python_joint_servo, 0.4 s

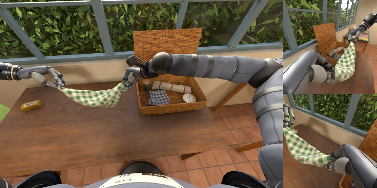R joints 88 30 -91 112 68 -48 76, 466 76 379, -25 45 -86, 90 43 -4, 0, tips 16 47 125, 23 56 127, 3 45 125, -12 47 122, -28 49 109. L joints 69 84 -74 86 150 -70 -37, 456 370 402, -27 -62 -74, -80 57 -19, 0, tips 15 -40 126, 22 -53 126, 4 -53 127, -12 -47 122, -28 -49 109. Torso joints 859. Base. Head 0 52. Camera 126 0 764, 62 0 -79, 0 -100 0
right.servo_j([1.539, 0.526, -1.589, 1.962, 1.183, -0.829, 1.323])
right.gripper.move(0.000)
right.move_thumb(0.016, 0.047, 0.125)
right.move_index(0.023, 0.056, 0.127)
right.move_middle(0.003, 0.045, 0.125)
right.move_ring(-0.012, 0.047, 0.122)
right.move_little(-0.028, 0.049, 0.109)
left.servo_j([1.203, 1.462, -1.291, 1.508, 2.612, -1.221, -0.654])
left.gripper.move(0.000)
left.move_thumb(0.015, -0.040, 0.126)
left.move_index(0.022, -0.053, 0.126)
left.move_middle(0.004, -0.053, 0.127)
left.move_ring(-0.012, -0.047, 0.122)
left.move_little(-0.028, -0.049, 0.109)
torso.move(0.859)
base.move(0.000, 0.000, 0.000)
head.move(0.001, 0.907)

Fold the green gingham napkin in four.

right.servo_j([1.701, 0.351, -1.565, 1.898, 1.202, -1.062, 1.392])
right.move_thumb(0.017, 0.068, 0.116)
right.move_index(0.020, 0.040, 0.121)
right.move_middle(0.004, 0.041, 0.122)
left.servo_j([1.139, 1.475, -1.316, 1.457, 2.674, -1.200, -0.720])
left.move_thumb(0.017, -0.064, 0.116)
left.move_index(0.020, -0.038, 0.120)
left.move_middle(0.005, -0.045, 0.123)
